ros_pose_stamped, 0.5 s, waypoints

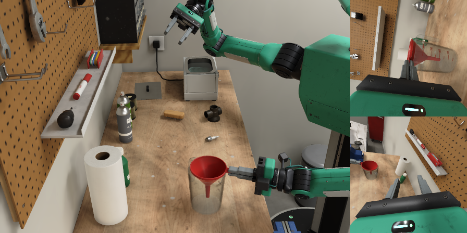R 461 -493 463, 89 21 -40, 41 -75 53, 50. L 605 -104 158, 47 -88 0, 0 -1 -100, 2. Camera 1367 448 906, -59 -62 -51, -71 70 -3
right_pose: {position: {x: 0.4611, y: -0.4932, z: 0.4627}, orientation: {x: 0.763, y: 0.341, z: 0.538, w: 0.105}}
right_gripper: {position: 0.0497}
left_pose: {position: {x: 0.6046, y: -0.1043, z: 0.1582}, orientation: {x: -0.174, y: 0.684, z: -0.688, w: 0.170}}
left_gripper: {position: 0.0016}

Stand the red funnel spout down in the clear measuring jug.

right_pose: {position: {x: 0.4614, y: -0.4925, z: 0.4626}, orientation: {x: 0.763, y: 0.342, z: 0.538, w: 0.105}}
left_pose: {position: {x: 0.6031, y: -0.1000, z: 0.1582}, orientation: {x: -0.174, y: 0.684, z: -0.688, w: 0.170}}
left_gripper: {position: 0.0216}
